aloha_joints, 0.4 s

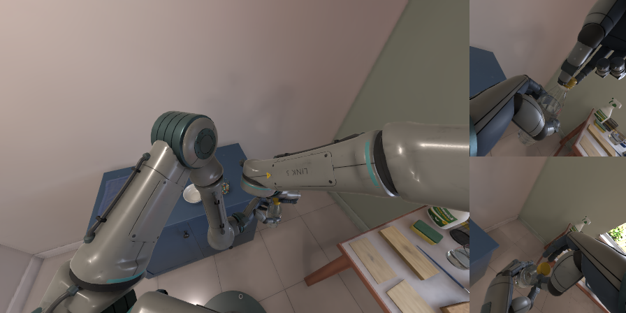R joints 154 -2 42 119 95 73 -68, 440 -49 246, 0 0 -100, 65 -76 0, 36, tips 15 22 121, 24 73 123, 7 72 123, -9 32 78, -18 32 70. L joints 121 -8 16 128 -51 93 39, 438 -58 164, 17 -93 -31, -98 -18 0, 39, tips 14 -19 122, 21 -73 123, 4 -72 123, -12 -74 120, -27 -70 108. Torso joints 833. Camera 129 20 726, 69 17 -71, 25 -97 0
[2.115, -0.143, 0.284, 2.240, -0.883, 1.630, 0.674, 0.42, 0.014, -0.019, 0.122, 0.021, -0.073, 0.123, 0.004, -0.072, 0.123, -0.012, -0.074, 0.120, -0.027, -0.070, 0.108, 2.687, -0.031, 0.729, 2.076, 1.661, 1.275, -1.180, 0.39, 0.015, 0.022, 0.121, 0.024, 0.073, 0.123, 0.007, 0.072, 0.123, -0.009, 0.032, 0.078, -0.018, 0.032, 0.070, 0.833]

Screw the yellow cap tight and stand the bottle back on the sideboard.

[2.118, -0.143, 0.284, 2.242, -0.883, 1.630, 0.673, 0.26, 0.015, -0.050, 0.111, 0.021, -0.065, 0.122, 0.005, -0.056, 0.117, -0.012, -0.068, 0.118, -0.027, -0.070, 0.108, 2.687, -0.035, 0.737, 2.076, 1.664, 1.279, -1.176, 0.38, 0.015, 0.021, 0.121, 0.024, 0.074, 0.123, 0.007, 0.073, 0.123, -0.009, 0.032, 0.078, -0.018, 0.032, 0.070, 0.833]
